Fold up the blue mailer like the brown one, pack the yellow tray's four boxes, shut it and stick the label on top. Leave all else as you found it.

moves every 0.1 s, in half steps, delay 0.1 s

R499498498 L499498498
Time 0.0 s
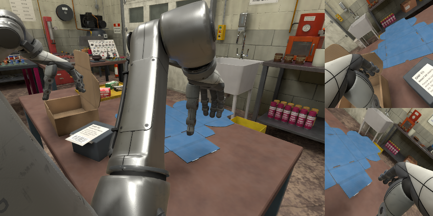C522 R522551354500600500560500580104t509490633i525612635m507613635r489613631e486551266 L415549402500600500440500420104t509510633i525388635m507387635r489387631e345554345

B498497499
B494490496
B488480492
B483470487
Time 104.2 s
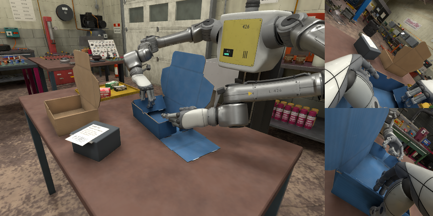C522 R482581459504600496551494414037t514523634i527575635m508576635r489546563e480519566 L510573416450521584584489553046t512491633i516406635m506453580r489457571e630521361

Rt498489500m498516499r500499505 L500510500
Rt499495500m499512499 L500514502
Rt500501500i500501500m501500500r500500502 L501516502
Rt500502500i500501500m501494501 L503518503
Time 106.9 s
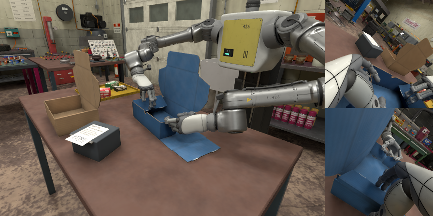C522 R482581458503600496551495414060t512513634i525589635m507589635r489543571e480519565 L510578416450522584584491553020t515476622i521426624m507454579r489457571e630527363

Lt500501500i497502499
Lt500500499i498505498m500499500r500500499
Lt500497499i498507497m500499498r500500497
Lt500494498i498508497m500500496
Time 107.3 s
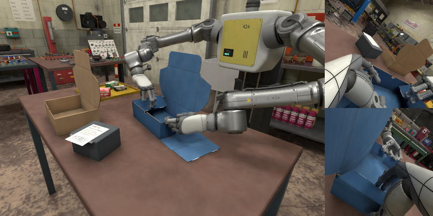C522 R482581458503600496551495414059t512513634i525588636m507589635r489543571e480519565 L510578415450522583584492553017t516474622i521428624m507453579r489457571e631528363

Lt500495499r500500497
Lt500499501i498496502m500500503r500500503
Li497493502m499500503r500500503
Li497492502m499500504
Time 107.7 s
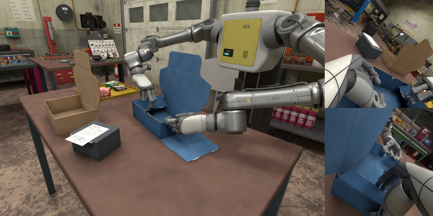C522 R482581458503600496551495414059t512513634i526588635m507589635r489543571e480519566 L509578415450522584584492553010t517469621i521433622m507453576r489457568e631528363

Li496495501m499499504
Ri500499499 Li496496501
Li495496501m500499503
R500500500 L500500500500500500500
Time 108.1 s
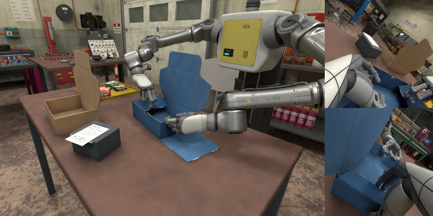C522 R482581458503600496551495414059t512513634i525588635m507589635r489543571e480519565 L510578416450522584584492553014t516470622i520428624m506453581r489457571e631528363

Li495497500
Ri500501501 Li495498500m500499500
Li495499499m500500499
hold
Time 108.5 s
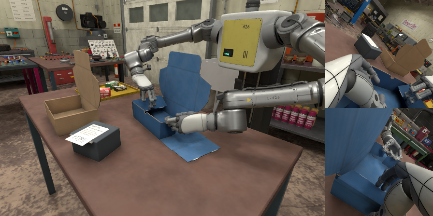C522 R482581458503600496551495414059t512513634i525588635m507588635r489543571e480519566 L510578416449523583585494553015t516470622i518427625m507453582r489457571e631527363

Rm500499500 L502510499505500495500i496499499
L504520499510500492500
L506526500513500491500
L506528500
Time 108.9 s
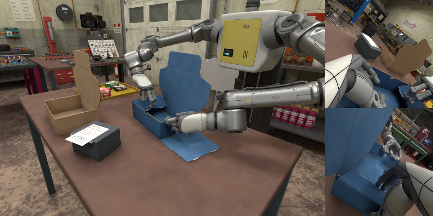C522 R482581458503600496551495414060t512513634i526589636m507589635r489543571e480519566 L509577416450522584585492553013t516470622i518429624m507453581r489457571e631528363

Lm500500499
hold
hold
Li494495500
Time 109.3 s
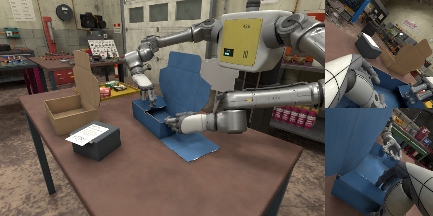C522 R482581459503600496551495414060t512513634i525589636m507589635r489543571e480519565 L509578415450522584585492553013t516470622i519430623m506453580r489457571e631529363

hold
hold
R499504498505500503500t500503500m500499500 Li493494500
R497508497513500507500t501505500
R496512499516500508500m500499500
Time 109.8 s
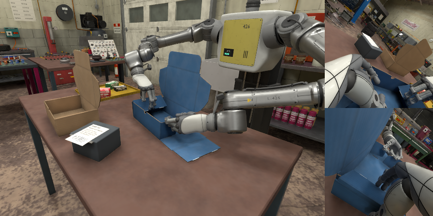C522 R482581458501600498551498414059t513514634i526589636m507589635r489543571e480519565 L509578415450522584585493553013t516470622i519430623m507453580r489457571e631528363

R496514501516500510500t501504500m499500500 Li492494501
R496516501516500510500t501504500m500500501
R495518503516500508500m500500501
R495518505513502505500t500503500 L504522501i492494500
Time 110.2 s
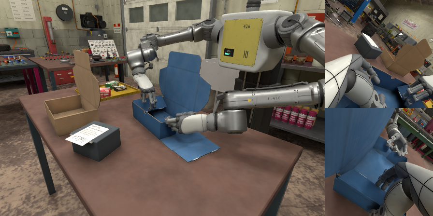C522 R481582459495600508551509415054t514520634i526589635m507589635r489543571e479517560 L510578415450522584585493553014t516470622i518429624m507453581r489457571e631529363

R494516507t500503500 L504518501
L502514500
R497508505t500502500 L502510499
R497506505t500502500 L502508499
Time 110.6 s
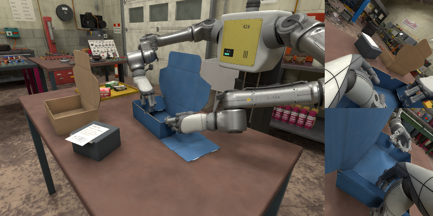C522 R481584460494599512551513415051t514523634i526589636m507589636r489543571e478517559 L509577416450522584585492553014t516470622i518429624m507453580r489457571e631528363

R497504505t500502500 L502506499
R499504504t500502500 L502506499
R499504506t500502501
Rt500502501 Li492494499
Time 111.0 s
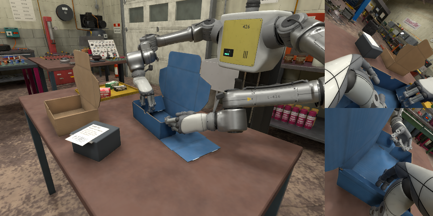C522 R480585460493599512551514415049t514525634i526589636m507590636r489544571e479517559 L509577415450521584585490552014t516470622i518428624m507453580r489457571e630526363

R496502507t500503500
R496502507500500500500t501505500
R496504507i500500499
R496504507t501504500i500500499 L500508500
R496504509t501504500i500499500m500499499
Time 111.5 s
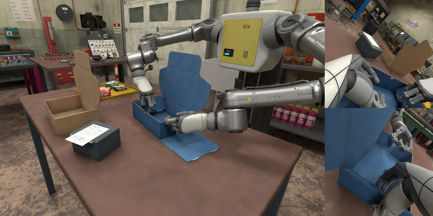C522 R480585460493599512551514415045t515529635i526590635m507590636r489544571e479517560 L510577415450521584584489552014t516470622i518428623m507453580r489457571e631526363

Ri500500501
R496504509t500503500 Li493496500
R496502509t500503500m500499500
R496504509t501503500
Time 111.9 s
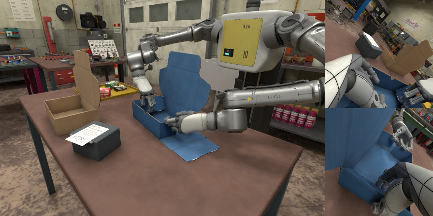C522 R480585461492599512551514415042t516533635i526591636m507591635r489545571e479517560 L509576415450520584584489552014t516470622i517427623m507453580r489457571e630526363

R496504509t500501500i500501500
Rt500506498i500497500m500496500r500499499 Lm500500501
R496504507t500506498r500499498 Li493497500
Rt500506498i500495500m500495500
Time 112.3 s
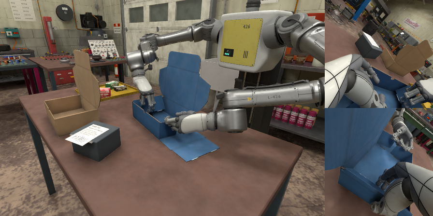C522 R479585461492599512551515416040t516535634i526591636m507591635r489545571e479516560 L509576415450520584585489552014t516470622i517427624m507453580r489457571e630526363

Rt500506498m500495499r500499498
Rt500507498r500499498 Li493498500
R496502507497502497500t500509498i499496500m500495499
R494498509488502491500t500510497i499496499m499495499r500499498 Li494498499
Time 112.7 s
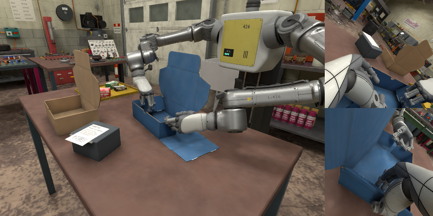C522 R479585461492599512552515416037t516535634i526589636m507589635r489546570e479516560 L509576415450520584585489552014t516470622i517427624m507453580r489457571e630526363

R493494511479502484500t500511496i499495499m499495499r500499498
R491492512476502480500t501513496i500495499m500494499 Li494498499
R491490512476502480500t501516495r500499498
R493490511478504480500t501518494
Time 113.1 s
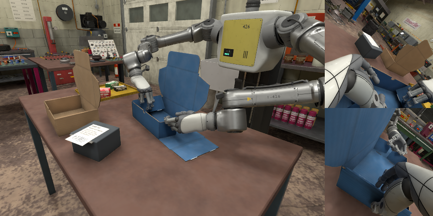C522 R479584462502600500553499415035t516535634i525585635m507585634r489547569e480519565 L509576415450521584585489552014t516470622i518428624m507453580r489457571e630527363

R496494509480504482500t501518494i500496500m500495499r500499498
R500496502t500516495i500495500m499494499r500499498 Li494498500
Rt500515495i500494500m499493499
Rt500515495i500494500m500493499r500499498
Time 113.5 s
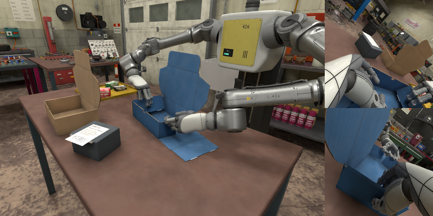C522 R478582463511599489551485415025t517542633i525582635m507582634r489545566e481522571 L509576415450521584584489552014t516470622i518428624m507453580r489457571e630526363

Rt500518493i500494499m500493498
Rt500519493i499494499m500494499r500500498
Rt500521492i499494499m500494499
Rt500522491m500494499
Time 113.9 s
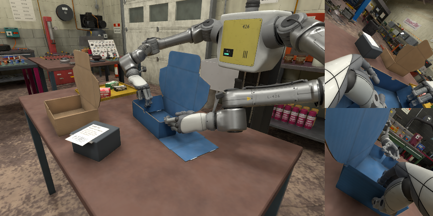C522 R478582464511599489550485415018t517543633i525577635m507577634r489545564e481522571 L509576415450521584584489553014t516470622i517428624m507453580r489457571e630526363

Rt500522491i500494499m500493498
Rt500524490i500493499m500492498r500500499
Rt500525489i500493498 Lm499499500
Rt500525488i499492498m500492497 Li494499499
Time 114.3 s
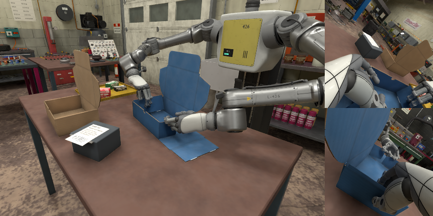C522 R478582464511599489551485415015t518545633i525576635m507576634r489545564e481522571 L509576415450521584584489553014t516470622i517428624m507453581r489457571e630526363

Rt500526488m499491497r500500499
Rt500527487i499492498 Lm501500500
R503498497497500497500t500528487i499491498m499491497r500500498
R500500498491500494500t500528486m500490497
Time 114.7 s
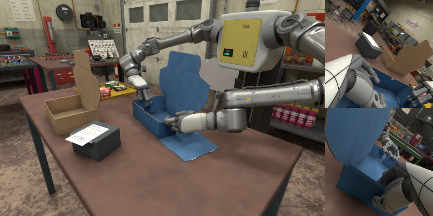C522 R478582464511599489551485415014t518546633i525576634m507576634r488546563e481522571 L509576415450521584584489553014t516470622i518428623m507453580r489457571e630526363

R500502500486500488500t499529485m500489496e507518506
R500502502485500488500t499530485i499490498
R498502501485500488500t499531484
R499502504485500486500t500533483i499487497m499487495r500500498
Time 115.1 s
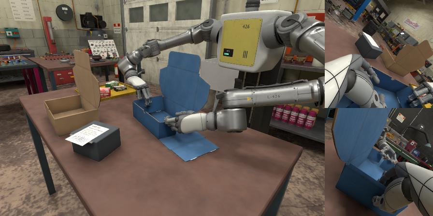C522 R478583464517596480550474417013t518546633i525575635m507575634r488546562e483525573 L509576415450521584584489553014t516470622i518428623m507453580r489457571e630526363

R497504503485500486500t500534482i499487496m499487495 Lm499501500
R497504503487500486500t499534482m499486495 Li494499500
R497504503490500489500t499534482
R500504502494502492500t499533482r501500498
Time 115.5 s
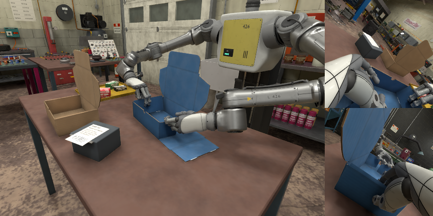C522 R478583464524592471549462421011t518547633i525574635m506574634r488547563e485531575 L509576415450521584584489553014t516470622i518428624m506453580r489457571e630527363

Rt499533482 Li495499500
R500502500t498532482i499486496m500486494
Rt498530483
Rt497529484 Lm500499500
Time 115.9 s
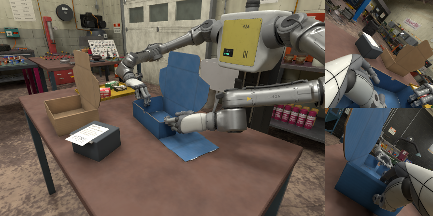C522 R477583465526591469547460422009t519550632i526575635m507575635r489547561e486532576 L509576415450521584584489553014t516470622i518428624m506454580r489457571e630527363

Rt497529484
R502500499499500498500t497529484
R502502499497500495500t496529484m499485493
R502502499495500495500t496529484
R502504499493500494500t496529484
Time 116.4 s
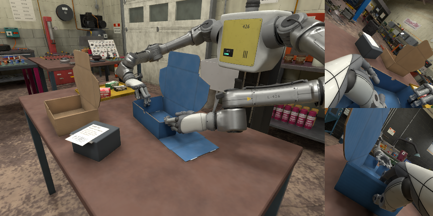C522 R477584465527591468546458422009t519550632i526575635m507575635r489547560e486533576 L509576415450521584584490553014t516470622i518428624m506453580r489457571e630526363

R502508499t496529485
R502512499t495528485
R503516497t495527485m499484493 Li495500499
R505520497t494526485m499483493
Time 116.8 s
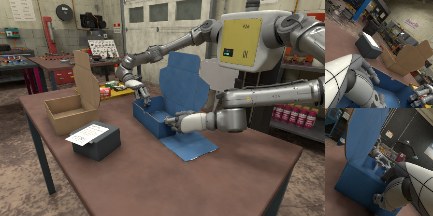C522 R477584465529589465546455423009t519551632i526576635m507576634r489547561e487535576 L509576415450521584584489553014t516470622i517428624m506453580r489457571e630526363

Rt494525486i498484495
Rt503528484i497484496m499484495
Rt503528485
R505516495t503528485
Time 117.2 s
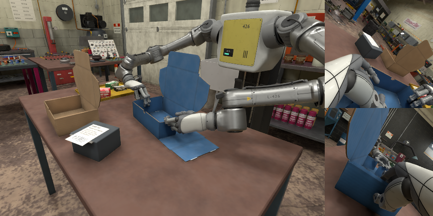C522 R477585465529589464545454424007t519553631i526576635m507576634r489547561e487536575 L509576415450521584584489553014t516470622i518428624m506453580r489457571e630527363

Rt503527484m499484494
Rt502524486i498485496m499485495
Rt501517492i498489498m499489497r500500499
Rt500511495i499492498m499492497
R506516493504500501500t500508497i499494499m499494498 Li495501500
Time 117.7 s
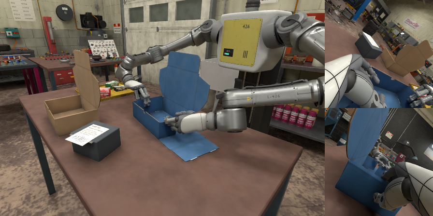C522 R477585465529589464546454424007t519553631i526577635m507576635r489547560e487536575 L509576415450521584584489553014t516470622i518428624m506453580r489457571e630527363

Rt500505498i499495499m499495499
R505516495506500501500t499503499i499496499m499495499
R505518495t499502500i499497499m500496499
R505518495505500503500t499500500m500496499 Li496501499
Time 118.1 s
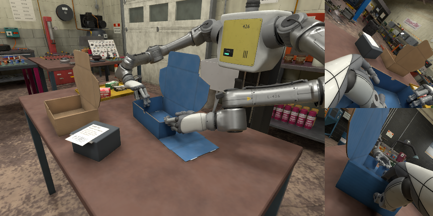C522 R477585465529589466546456423009t519553631i525578635m507578635r489547560e487535575 L509576415450521584584489553014t516470622i517428624m506453580r489457571e630527363

R505516495505500503500t499500500e496494493
R505516497t499500500i500497500m500496499
R505516497508500502500t499500500m500497499
R505516497511500505500t499500500r500500502
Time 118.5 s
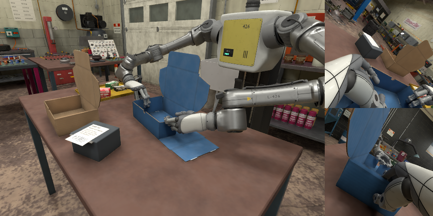C522 R477586465527590467546457422012t519551632i525579635m507579635r489546558e487534575 L509576415450521584584489553014t516470622i518428624m506453580r489457571e630527363

R505512495515498508500t499501500
R506510493518498509500t499500500
R508510494518498509500
R508512494518498509500t499500500r499501504
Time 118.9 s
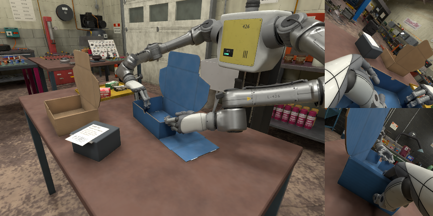C522 R476587465523594474547466419013t519551632i526580635m507580635r490545558e485531574 L509576415450521584584489553013t516470622i518429624m506453580r489457571e630527363

R508514494516496508500t499500500 Li495499499
R507516496516496508500t499500500
R507516496516496508500t499500500r500501504 Li495498500
R507518496516496508500t499500500
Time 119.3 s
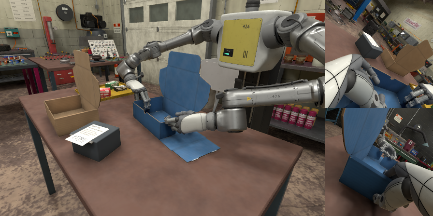C522 R476587465518596481548474416015t519551632i526581635m507582635r489545558e484528573 L509576415450521584584489553013t516470622i518430623m506453580r489457571e630527363

R507518496516496508500t499500500 Li495497500m501500501
R507516496517496506500t499500500
R507518496517494506500t499500500m499493499
Rt499500500
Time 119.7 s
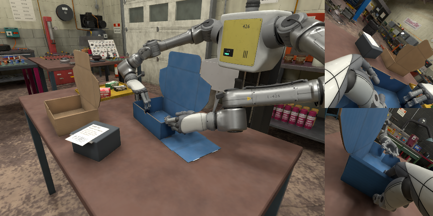C522 R476588465515598486548481415016t519551632i526582636m507583635r489544558e483526572 L509577415450521584584489553013t516470622i518429623m507453581r489457571e630527363

Rt499500500i499494499
Rt499500500 Li495497500
Rt499500500 Lm499500500
Rt499500500m500492499
Rt499501500
Rt499501500
Rt499501500 Li495497501
Rt499500500
Rt499500500
Rt499500500 Li495497500
Rt499500500
Rt499500500
Rt499500500
Rt499500500
Rt499500500 Lm500500499
Rt499500500
Rt499500500
Rt499500500 Li495497499
Rt499500500
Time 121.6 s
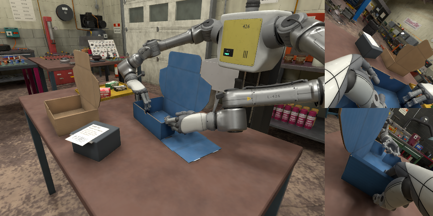C522 R476588465514598487549482415016t519551632i526583635m507583636r489544558e482526571 L509577415450521584584489553014t516470622i518428623m507453580r489457571e630527363

Rt499500500
Rt499500500
Rt499500500 Li495496500
Rt499500500 Lm500500501
Rt499500500
Rt499500500 Li495496501
Rt499500500
Rt499500500
Rt499500500 Li495497500m501500500
Rt499500500
hold
hold
Rt499501500
Rt499501500
Rt499501500 Lm499499500
Rt499500500
Rt499500500 Li495498500
Rt499500500
Rt499500500
hold
Lm500501500
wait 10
Li496497499m500499500
hold
hold
hold
Li495497501
hold
hold
Lm499500500
hold
hold
Lm500501501
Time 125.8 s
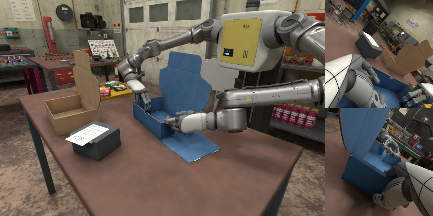C522 R476588465514598487549482415016t519551633i526583635m507583636r489544558e482526571 L509577415450521584584489553014t516470622i518428624m506453581r489457571e630527363

hold
hold
hold
Lm501500500
hold
Lm501499499
Lm500499499
hold
hold
hold
Li496497500
hold
hold
hold
Lm499500501
hold
hold
hold
hold
hold
hold
hold
Lm501500500
hold
hold
hold
hold
hold
hold
Lm499500500
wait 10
Lm501500500
hold
hold
hold
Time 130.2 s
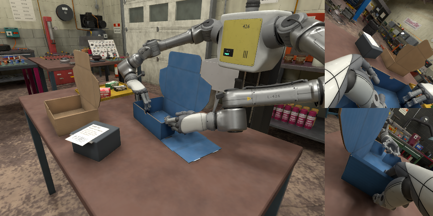C522 R476588465514598487549482415016t519551633i526583635m507583636r489544558e482526571 L509577415450521584584489553014t516470622i518428624m507453580r489457571e630527363

hold
hold
Lm499500500
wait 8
Lm500499500
hold
hold
hold
hold
Lm500500501
hold
hold
hold
hold
hold
R504508499504494499500
R502500499501492496500t500508496i499489499m499488498r500501505
R502494499497492495500t502520489i499483497m499482495
R503490497493494494500t503528483i498477495m499477493r499502504e500502494
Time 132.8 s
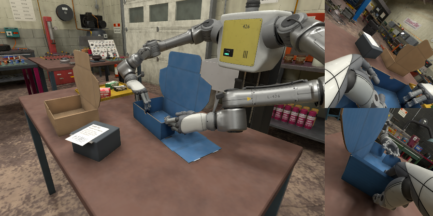C522 R476588465516598486550479416014t519552632i525583635m507583636r489544558e483527571 L509577415450521584584489553014t516470622i518429624m507453580r489457571e630526363

R505490497491496494500t502521487r499502502
R504488499491496494500t501520488
R502486499489496493500t502520487i498483496m500483493r500502502 Li496496500
R503484497485496492500t501520488m500485494
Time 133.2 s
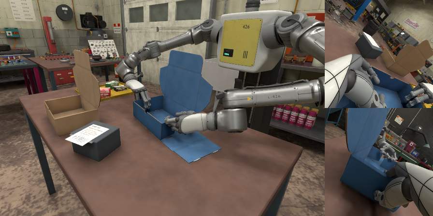C522 R477586464521596480549472418003t520558629i525578634m506577635r489545559e483528572 L509577415450521584584489553014t516470622i518429624m507453580r489457571e630526363

R503484497482498489500t501519488i499485497m500486494
R505486497482498489500t501519489i499487498m499488495
R505490497t502520489m499489496
R505492495t502521489i499489499m500491496 Lm500501500
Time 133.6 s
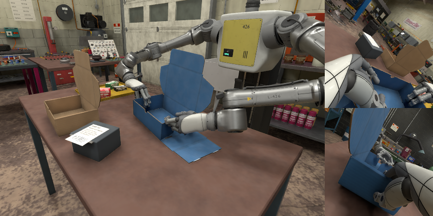C522 R477584463526593473548463420005t520554630i525577634m507575635r489546559e485531573 L509577415450521584584489553014t516470622i518428623m507453581r489457571e630526363

R506494491t502521489r499501501
R509494490t502521489i500490499
R509496490t502521489m500492497 Li496497501
R508496492t502520490i500491499m499493497
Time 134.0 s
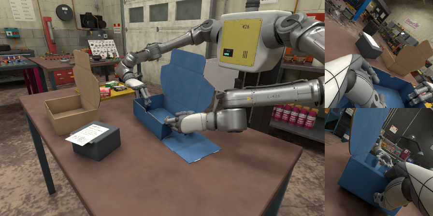C522 R478583462526592472548462421007t519553631i525577634m507575635r489546559e485531572 L509577415450521584584489553014t516470622i517427623m507454581r489457571e630526363

R508496494t502520490
R505496495t502519490i499492499m499494497 Li497499500m500499499
Rt502519490m500494497 Li497500500
Rt502519490 Li497501499
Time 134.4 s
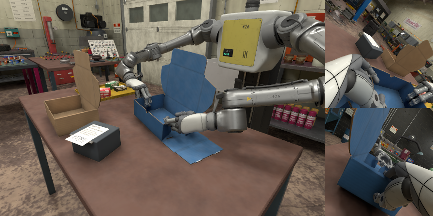C522 R479583461526592471548462421007t519553631i525577635m506575635r489546559e485531572 L509577415450521584584489553015t516470622i517426625m507454580r489457571e630526363

Rt502519490i500492499 Lt500502500i497499499
R505504497t502520489 Lt499506500i496495499m500500501
R502508499t503520489 Lt499507500i495493499
R502512499t503521489 Lt499505500i495492499
R502512500t503523487i499491499m500492497 L503504503
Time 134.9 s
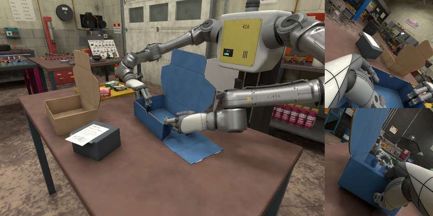C522 R479584461527592471548461421007t519553631i525577635m506576635r489546559e485532572 L509577415450521584584489553020t515475622i517424624m507453580r489457571e630526363

R502512500t503523487 L502482499i495494499
R502512500t503523487 L501458496502502499500
R501512502t503522488 L499452496493514504500
R503510505t502519489 L499462498479528509500i499503500
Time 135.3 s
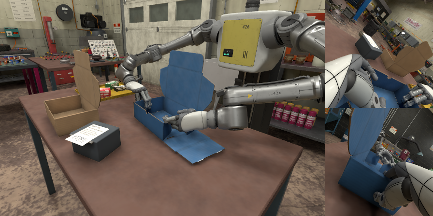C522 R478587460527592470548461422005t520556630i525577635m507576635r489546559e485534571 L509573414450521584584488552026t515477622i516417623m507453580r489457571e630522361

R503506505t502518490 L499476496472536514500i500505500
Rt502517490 L497484495469538517500e506574524
Rt502516491 L500490494469538517500i500502500
Rt502516491 L497488495469538517500i500501500
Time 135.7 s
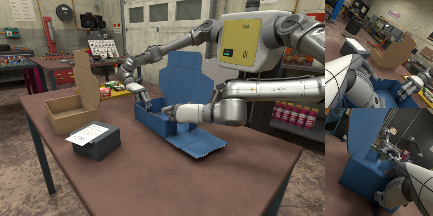C522 R479588461527591470548460422004t520557630i525577635m507577635r489546560e486535571 L509568414469533589595504532024t515477622i517420623m507453580r489457571e633529363

Rt502516491i500492499 L499488498469538517500
Rt502516491 L498486500469538517500
Rt502516491 L498486500469540517500
Rt502516491m499492497 L496486499469540517500
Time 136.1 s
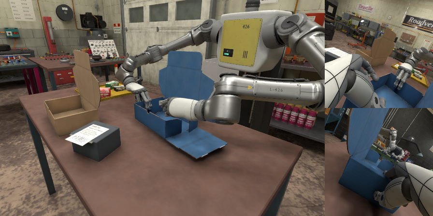C522 R479588461527591470548460422004t520557630i526577635m507577635r488546560e486535571 L510566413488550585598520502024t515477622i517421623m507453580r489457571e627535366

Rt502516491 L498488500467538514500
Rt502516491 L498486501467538514500e444476500
Rt502516491 L497486503469538517500e442476502
Rt502516491 L494488509469540517500
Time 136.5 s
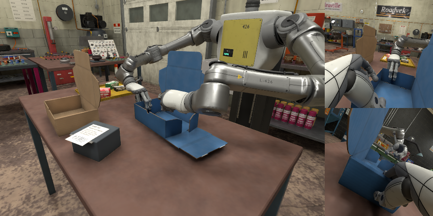C522 R479588461527591470548460422004t520557630i526577635m506577635r488546560e486535571 L510565412503568573591528470024t515477622i517421623m507453580r489457571e617533367

Rt502516490 L488494515467538516500
Rt502516490 L484496523467538516500
Rt502516490 L483500527467538514500
Rt502517490m500491497 L484502529467538514500
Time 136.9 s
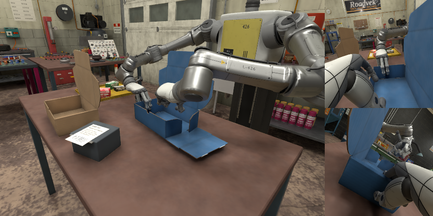C522 R479588461527591470548460422004t520557630i526577635m506577635r488546560e486535571 L507564413512584553574528439024t515477622i517421623m507453580r489457571e606529368

Rt503519489i499490498m500490497 L484504529467538516500
Rt503519488 L487506528469538517500
Rt503519488 L489508528469538517500
Rt503519489 L489512528469538517500e452480519
